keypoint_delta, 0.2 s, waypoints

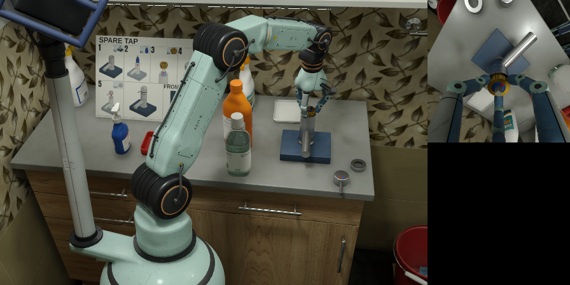R 244 907 1234, 0 100 1, -100 0 -5, 36, tips 0 -26 148, 22 13 148, -23 13 149. Camera 1069, -4 64 77, 100 6 0

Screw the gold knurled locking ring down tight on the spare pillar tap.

R500501500483500499515500501t500514493i484491491m517490490
